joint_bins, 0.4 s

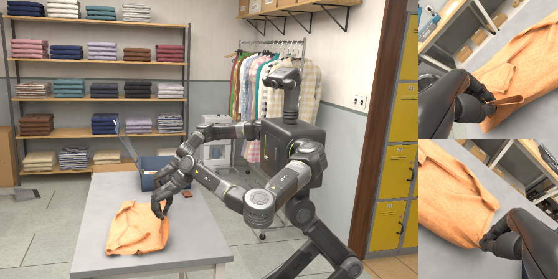R joints 78 45 -86 108 42 -75 74, 523 -177 56, -1 0 -100, 100 -10 -1, 0, tips 13 45 125, 22 49 125, 4 52 126, -12 47 122, -28 49 109. L joints 71 35 -68 100 45 -79 51, 553 115 101, 0 0 -100, -99 15 1, 0, tips 15 -42 125, 22 -52 126, 1 -50 125, -13 -47 122, -28 -49 109. Torso joints 279. Base. Camera 683 1308 713, -23 -94 -26, -97 23 4

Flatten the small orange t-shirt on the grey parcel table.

129 125 130 120 129 130 124 0 128 128 128 128 128 128 128 128 128 128 128 128 128 128 128 137 117 125 102 134 136 117 0 128 128 128 128 128 128 128 128 128 128 128 128 128 128 128 128 128 128 128
